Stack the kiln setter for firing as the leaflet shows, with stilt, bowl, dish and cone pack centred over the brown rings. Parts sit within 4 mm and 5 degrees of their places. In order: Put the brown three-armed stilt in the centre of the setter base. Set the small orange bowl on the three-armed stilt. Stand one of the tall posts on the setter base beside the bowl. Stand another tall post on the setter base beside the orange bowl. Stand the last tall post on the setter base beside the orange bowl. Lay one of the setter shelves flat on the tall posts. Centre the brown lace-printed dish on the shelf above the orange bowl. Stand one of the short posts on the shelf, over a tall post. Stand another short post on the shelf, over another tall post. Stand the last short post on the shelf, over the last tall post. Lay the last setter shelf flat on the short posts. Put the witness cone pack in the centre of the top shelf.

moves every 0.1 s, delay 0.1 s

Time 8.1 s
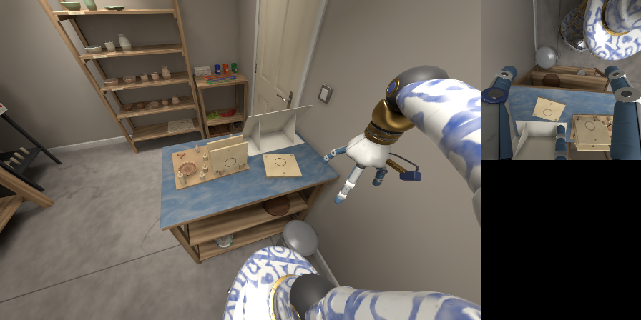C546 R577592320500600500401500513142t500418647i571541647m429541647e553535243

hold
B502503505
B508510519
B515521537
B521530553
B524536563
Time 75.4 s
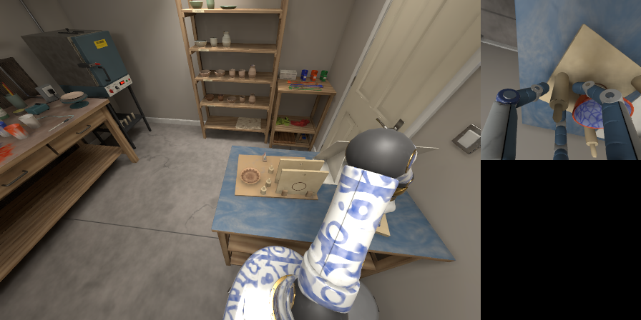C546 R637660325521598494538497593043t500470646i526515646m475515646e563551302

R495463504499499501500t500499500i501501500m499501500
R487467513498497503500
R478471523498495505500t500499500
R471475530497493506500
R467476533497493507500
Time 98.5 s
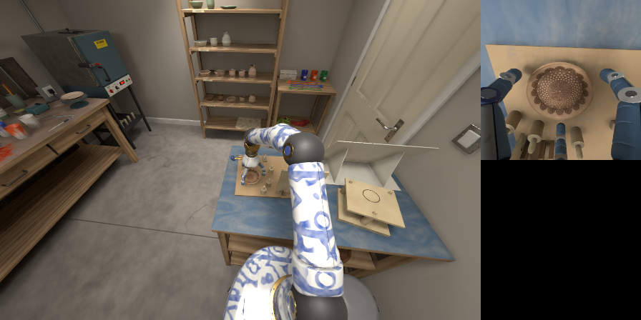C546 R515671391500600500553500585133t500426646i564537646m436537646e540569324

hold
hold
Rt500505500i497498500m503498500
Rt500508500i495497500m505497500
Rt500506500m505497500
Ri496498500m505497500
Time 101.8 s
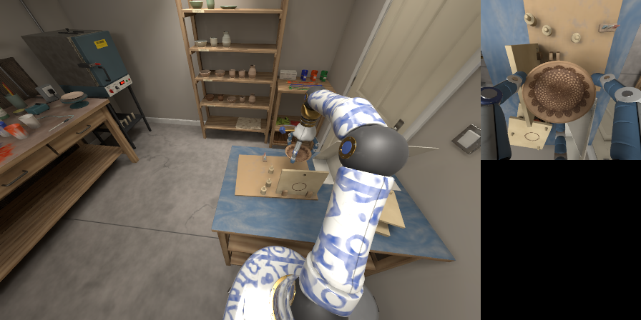C546 R570623384503600502556497583108t500434647i552530647m447530647e559550303

R557495485500501500500
R556498483500501500500
R554502479500502500500
R552506476499502500500
R550509472499501501500
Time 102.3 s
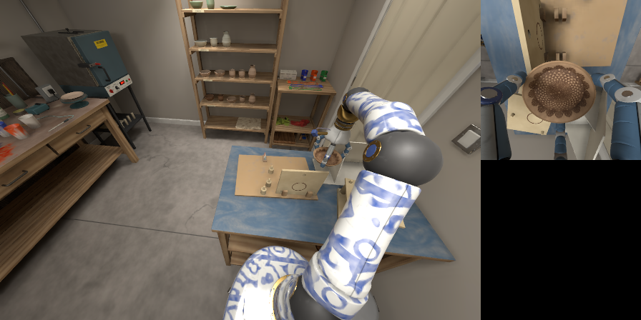C546 R599622374503600502558497581108t500434647i552530647m447530647e569550298

R548512469499501501500i489491500m513491500e521502487
R545516468499501501500e521502486
R544520467499501501500
R543523468499501501500
R543525470
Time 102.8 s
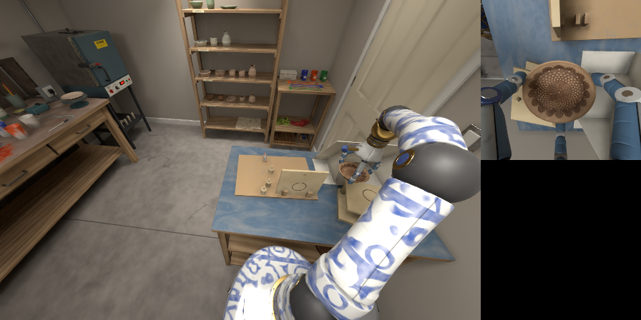C546 R624631358500600500559500581108t500434647i552529647m447530647e579551292

R543526473499501500500
R542527477
R535524483
R525518488
R513509494
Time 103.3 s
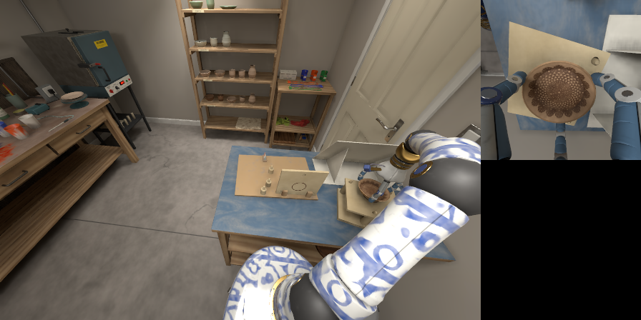C546 R644644346499600499560501580108t500434647i552529647m447530647e590558290

R505502498
Rm512490500
hold
R499500500
R499505501501500500500
R499509501
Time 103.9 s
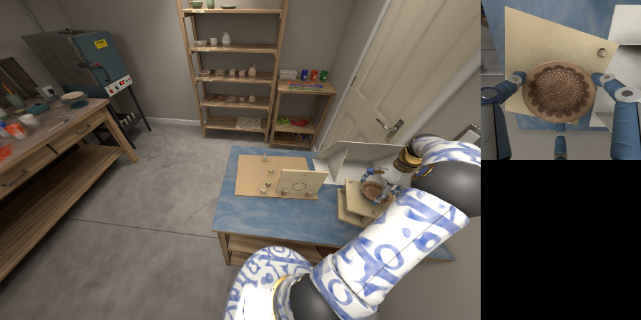C546 R646645345500600499560501580108t500434647i552529647m447530647e592559290

R500511501
R500509501t500509501i492494500m509492500
R500505500t500503500i497498500m503497500
Rt500499500i501500500m499500500
Rt500499500i501501500m499501500
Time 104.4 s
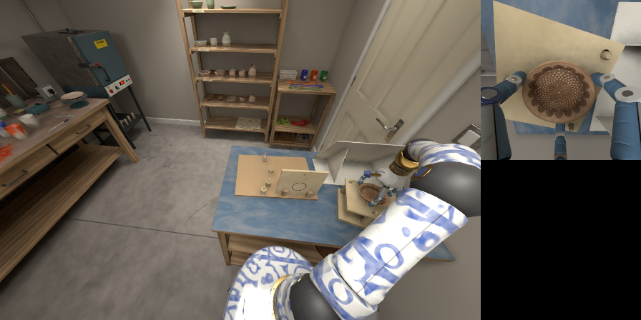C546 R646650346500600500560501580109t500433646i552529647m447530647e593561290

R500500500t500499500i502501500m499501500
Rt500498500i502501500m498501500
Rt500495500i505503500m495503500
Rt500492500i510506500m490506500
Rt500495500i509506500
hold
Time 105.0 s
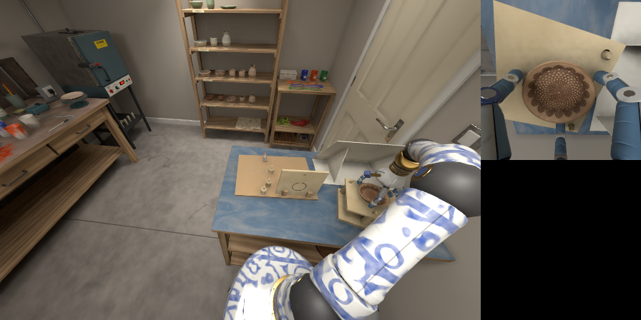C546 R646650345500600500560500580124t500426646i559533647m440534647e593561290

Rt500501500
hold
Rm500501500
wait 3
R499487500500501500500
R495474500501502500500t500503501i498499500m502499500
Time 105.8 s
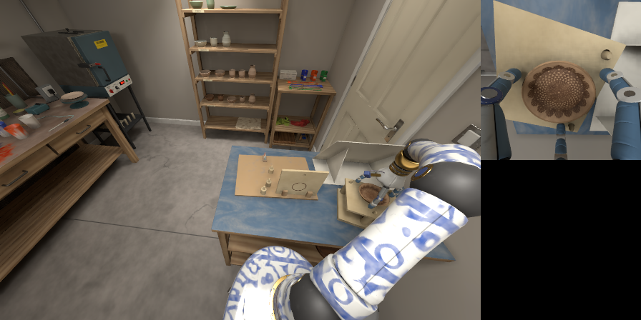C546 R646650345499600500560501580134t500425646i565537647m435537647e593561290

R481470500502506499500t500509500i493497499m507496500
R467472499503511499500t500512500i490495500m510494500
R455475500504515499500t500509500i490495500m510494500
R448478502505517499500t500506500i490494500m510494500
R445481503505518500500t500504500i490494500m510494500
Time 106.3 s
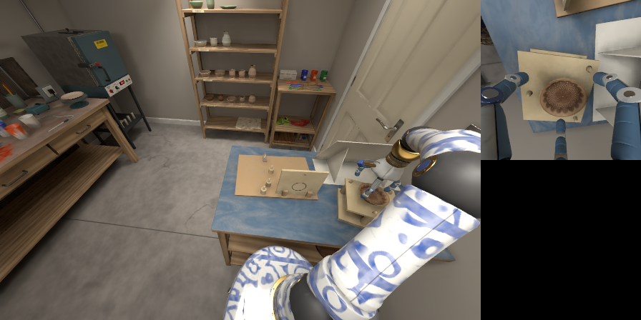C546 R631636346502600505573495568109t500437647i554531647m446531647e582549285

R445482504505519501500t500505500i490494500m510494500
R445484505504519501500t500507500i490494500m510494500
R444486507503518501500t500508500i490494500m510494500
R443488508503518501500t500509500i490494500m510494500
R444489510503518501500t500508500i490494500m510494500
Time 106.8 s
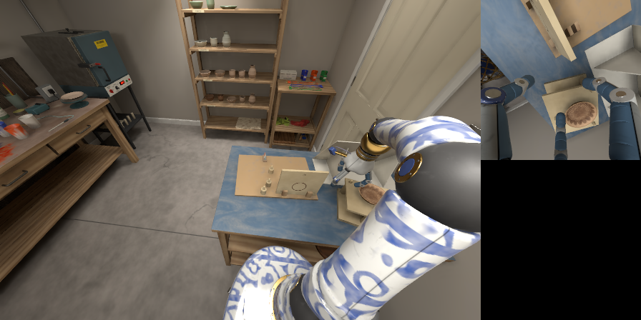C546 R602627349506599512591490539079t500447647i539522647m461522647e561538276

R444491511502517501500t500509500i490494500m511494500
R445494513502516501500t500512500i495497500m505498500
R444497514501515501500t500512500i496497500m505498500
R444500515500514502500t500512500
R445505517500514502500t500502499i494496498m506496498
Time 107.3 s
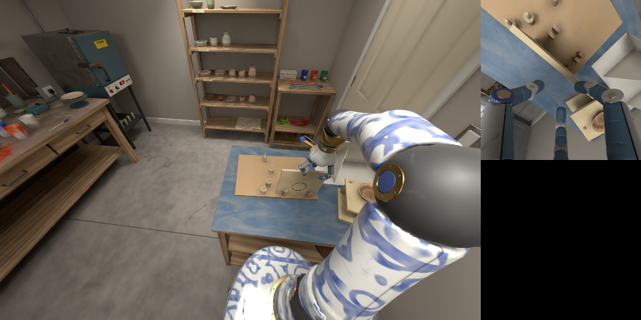C546 R573624355509599513599489510051t500464647i528516647m472516647e550535272

R447510519499513501500t500502500i499500500m501499500
R449516520499512501500t500502500i498499500m502499500e502508527
R453523521498512501500t500507499i494497499m505497499
R460532522499512501500t500501500i501500500m499500500
R466539523499511500500t500500501i503502500m497501500
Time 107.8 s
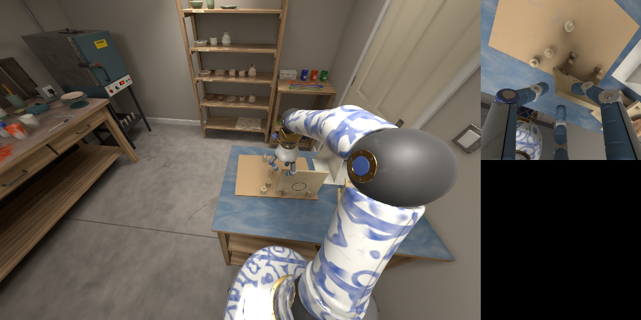C546 R547632366511599509599490488039t500471646i523513646m477513646e549539284

R478545522500510500500t500499501m496502501
R490548521500509500500
R498542516501507500500
R502531512502505500500
R503516506502503500500
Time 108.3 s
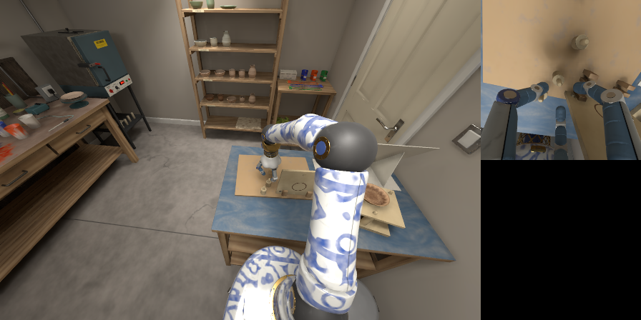C546 R538654376512599506596490472045t500469647i527515646m474515647e547549304

R503505502
hold
R501500499500500500500
R500502500
R500510499
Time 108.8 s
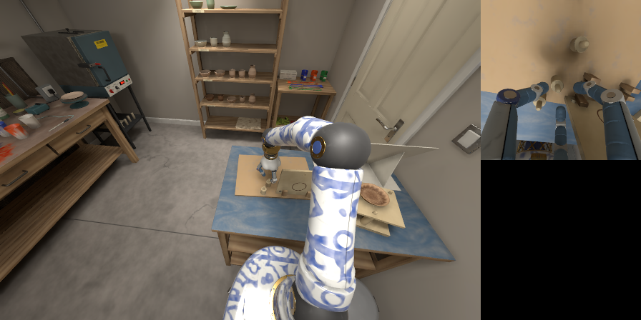C546 R539657377513599507595490470045t500469647i527516646m474515647e547551306

R501518498
R501524498
R500525499
R500522500
R500516500
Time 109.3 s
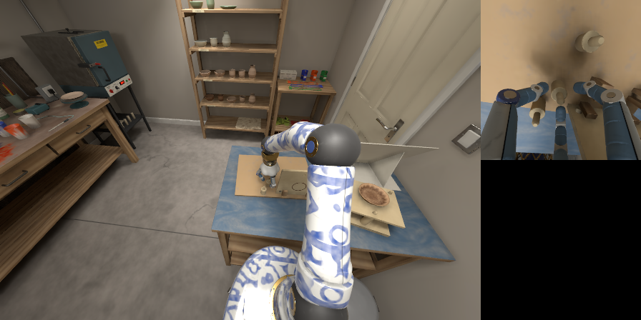C546 R539668376512599506595490471045t500469647i527516646m474515647e546554310

R500508500
R500503500
hold
Rt500504500i498499500m503499500
Rt500506500i496498500m504498500
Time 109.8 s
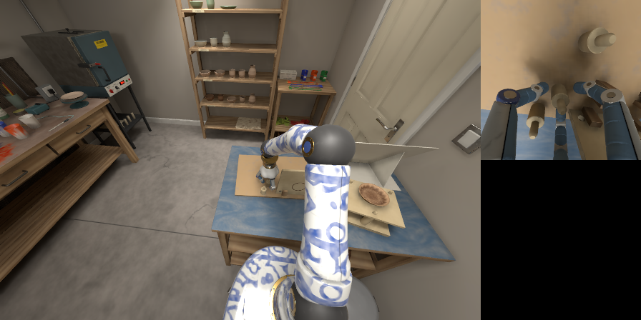C546 R539671377513599507595490470045t500470647i527516646m474515647e546556313

Rt500506500m504498500
Rt500506500i496498501m504497500
Rt500506500i496498501m504497500
Rt500506500i496497500m504497500
Rt500506500i495497500m505498500
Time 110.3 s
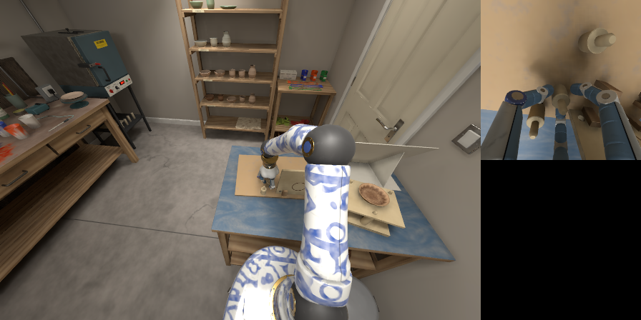C546 R539671377512599507595490470030t500479647i522513647m480511647e546556312

Rt500501500i495497500m501500500
Rt500500499i495497499
Rt500503499i498499499m502498499
Rt500510496i492496496m511493495
Rt500515494i487492493m517490492
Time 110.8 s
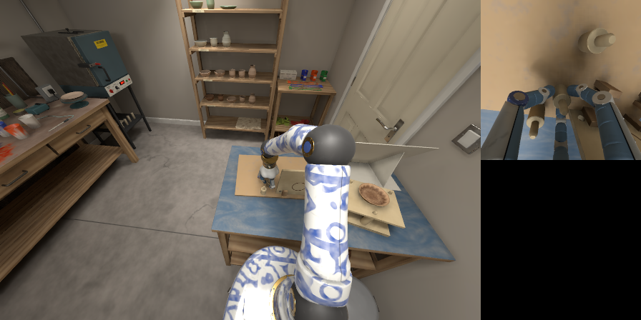C546 R539671377512599507595490470025t500481647i517510647m480512647e546556312

Ri486492493m517490492
Ri486492493m516490492
hold
hold
R500485501e505495494
R501470504500502500500
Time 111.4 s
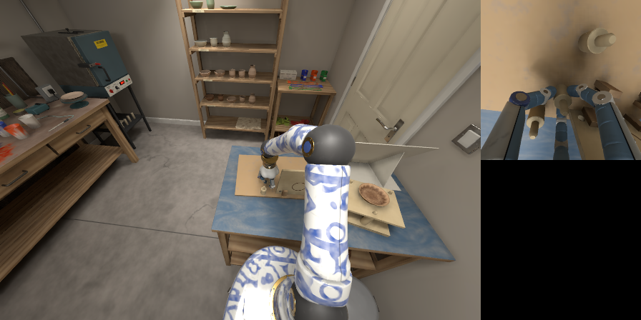C546 R539671376513599507595490471022t500483647i517510646m482512647e546556312

R504459512499505500500
R507455519498508500500
R517455522498511499500t500514493i484491491m517488490
R527458520499514498500t500515493i482490490m519487489
R537463513499514498500t500517491i480489488m521486487
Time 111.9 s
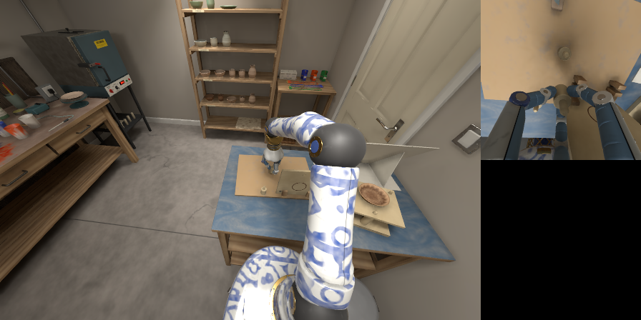C546 R545649384514599503590489458022t500483647i517510646m482511647e548553309

R543469505500513499500
R548474498500511499500i480489489
R549478492500510499500
R551481488500508500500e519494488
R551483485500507500500e519494487
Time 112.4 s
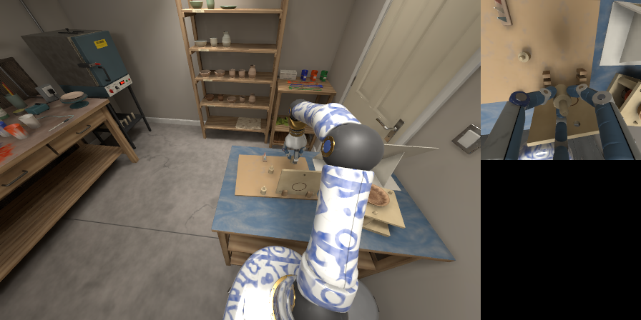C546 R568634384515599500579487440021t500484646i516509646m482511647e553552307

R551486484501506500500t500514493i483491491m518488490e517494487
R550489483500506500500t500512495i486493493m515489492
R551491481500505500500
R552492480500505499500
R551494480501504499500m516490492
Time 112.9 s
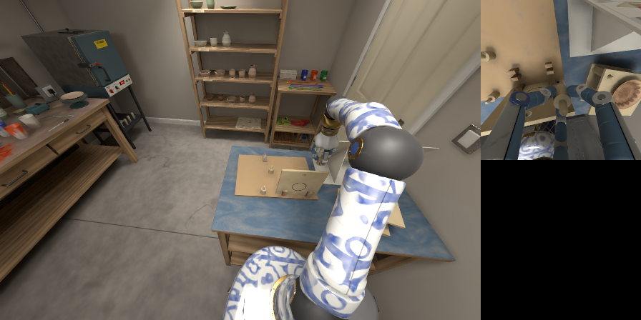C546 R595628375515599499573489432022t500483647i516510646m482511647e562549300

R551496480501504500500
R552499481501503500500
R552501481500503500500
R551504481500503500500
R552505481500503500500e525510497
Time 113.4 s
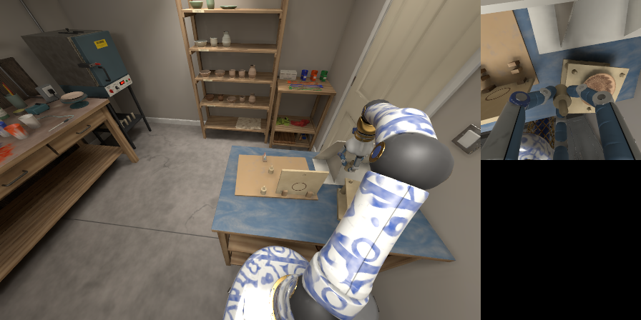C546 R622627365514599499568489427022t500483647i516510646m482511647e571550297

R552508482501503500500
R552510483501503500500
R550512484500503499500
R550513484500503499500t500513494m517489491
R550515485501503499500
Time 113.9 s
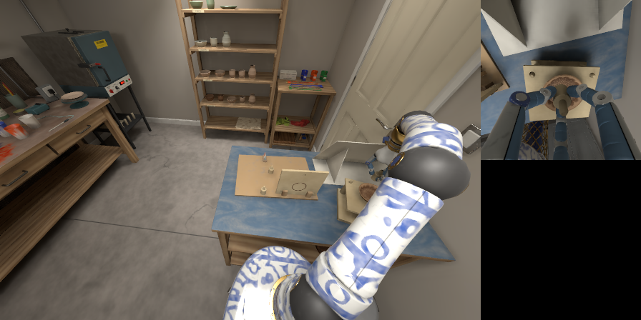C546 R648632355514599499564490424022t500483647i516510646m482511647e584558296

R548516486501503500500t500515492i483491491m519488489
R539515489t500513494i485492493m517489491
R528511492500502499500t500515493i484491491m519488489
R515506496t500512494i486493493m516489491
hold
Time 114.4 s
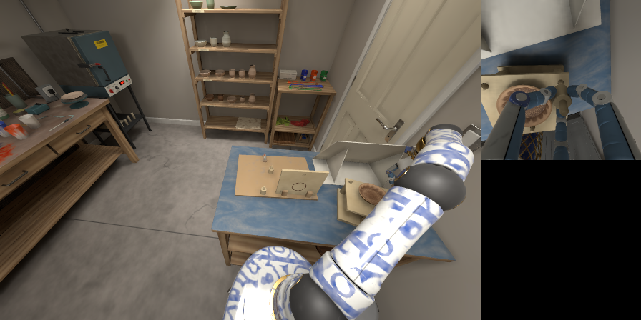C546 R668639349514599499560491421022t500484647i516510646m482511647e597570298

hold
R499499500
R499500500
R500505500499500501500
R500510500498500501500
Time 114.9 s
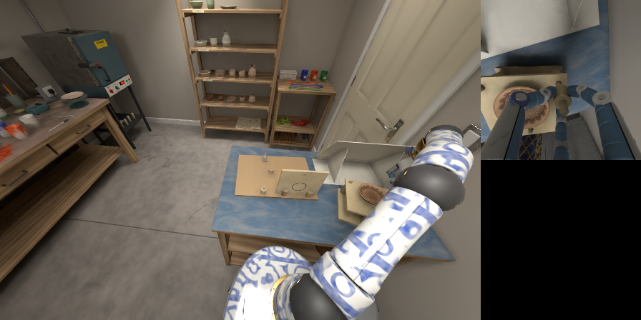C546 R669640349514599499560490421022t500483647i516510646m482511647e598571298

R501513500497500501500
R500511500498500501500
R500509500
R500509499
R500509499
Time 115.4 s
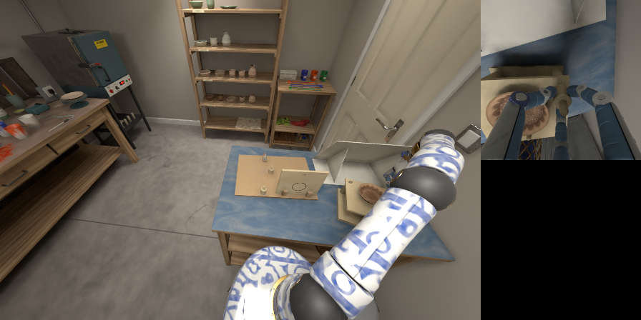C546 R669646349512599495561489421022t500483647i516510646m482511647e599575300

R500508500
R500505500
hold
hold
Rt499509496i490494495m513492494
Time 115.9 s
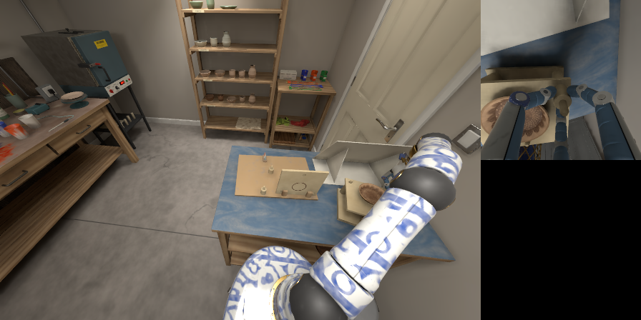C546 R669648349512599496560489421022t500484646i516510646m482511647e600575300

Rt500503499i496498499m504497498
Rt500499500i500501500m499500500
Rt500499500i501501500m499500500
Rt500498500i501501500m499501500
Rt500498500i502501500m498501500
Rt500493500i505502500m495502500
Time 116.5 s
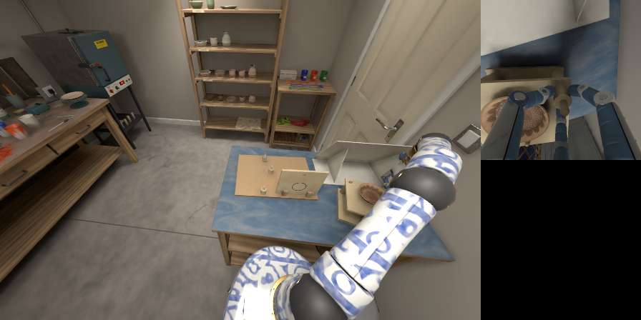C546 R669648349512599496560489421027t500481647i519511647m480513647e600575300

Rt500490500i507504500m493503500
Ri505503500m496502500
hold
hold
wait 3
R500485500
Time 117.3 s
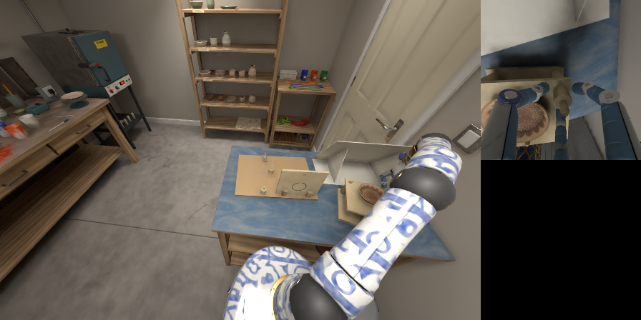C546 R669648349512599496560489421043t500471647i525515647m474515647e600575300

R500471500500499500500
R496466499500498500500
R489471498500496501500t500499500i501500500
R474477496500491501500e485470485
R459483494500486501500
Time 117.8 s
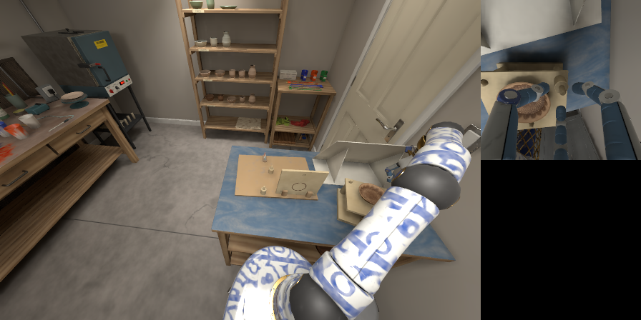C546 R667637349512599496563489423043t500471647i525515647m474515647e597571299

R449488493500483501500
R446492494500482502500
R446496494499482502500
R445498494499483502500
R444499495500484502500
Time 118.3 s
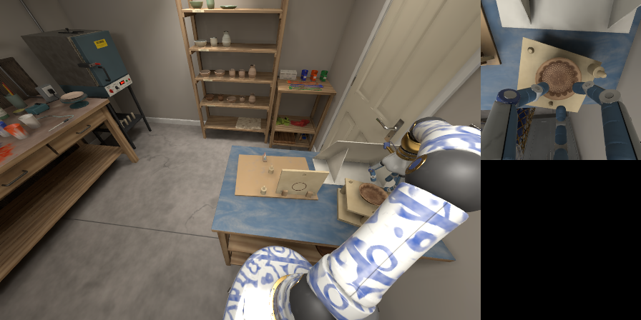C546 R642631346511599499583490445044t500470647i526515647m474515647e582551288

R444500495500484502500
R445501495499484502500
R445502496499484501500
R445502497500485501500
R444503497500485502500
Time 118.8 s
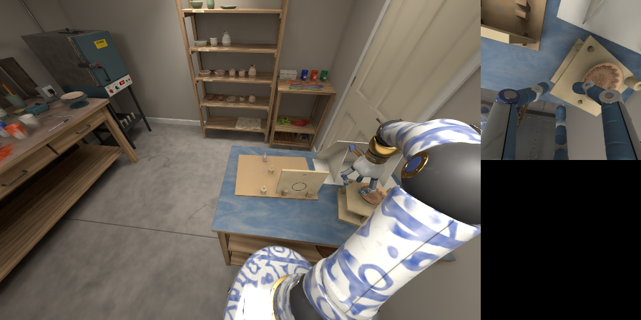C546 R613631343510599502595491471044t500470647i526515647m474515647e565540278

R445504498499486502500
R445504499499486502500
R445505499499486501500
R445505498499487501500
R445506500499487502500
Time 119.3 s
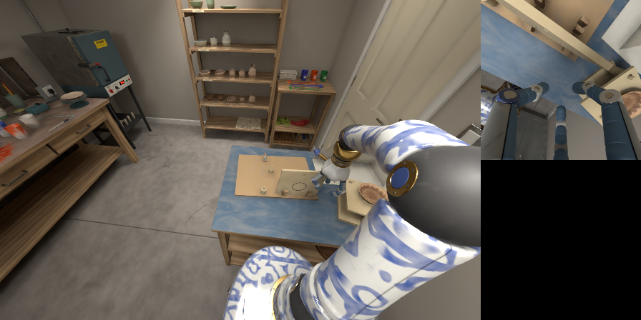C546 R584633342508600504600492497044t500470647i526515647m474515647e553536272

R446506501499487502500
R446508503499487502500
R446509504499487502500
R447510507498487502500
R448513511498486503500e506504520
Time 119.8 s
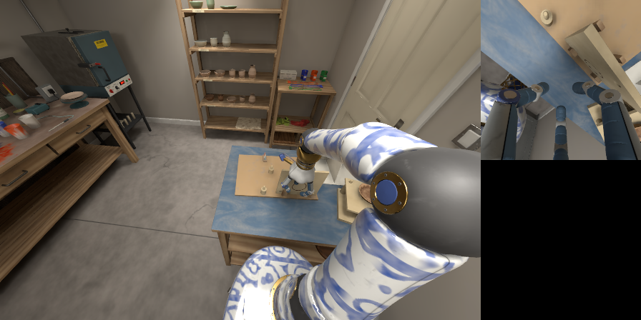C546 R555637344505600504598494521044t500470647i526515647m474515647e547535271

R453518518498487503500e512509532
R461523525498488503500
R474529533499489503500
R486531536499492502500
R496528532500495502500
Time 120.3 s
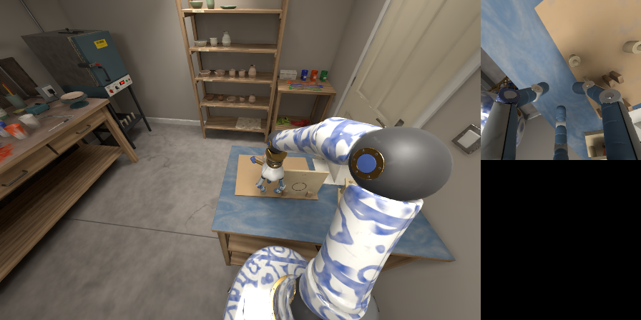C546 R533648354502600500590499543044t500470647i526515647m474515647e552541289

R500522525
R502511514
R502503504501500500500
R501500500
R501500500
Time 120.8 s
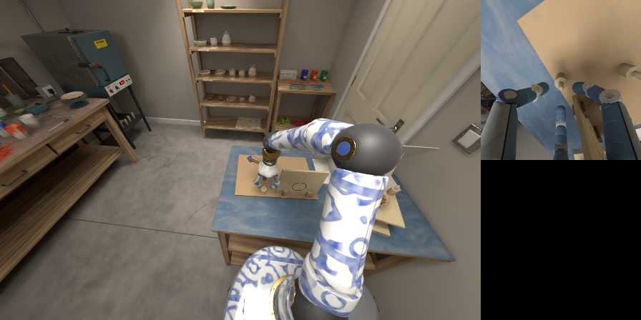C546 R532657364500600500588500547044t500470647i526515647m474515647e555548302

hold
hold
hold
R501499500
hold
hold
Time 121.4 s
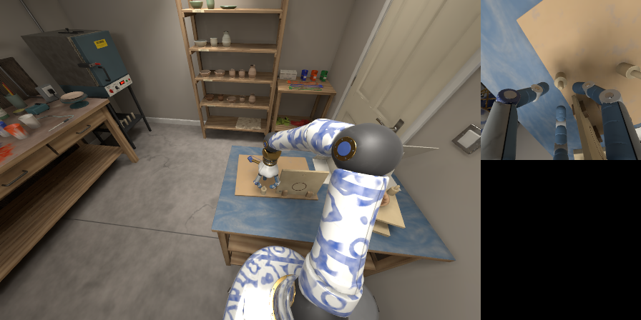C546 R532657365500600500588500547044t500470647i526515647m474515647e555548301

hold
R498509501
R497519502
R498526502
R499525501
R500521500
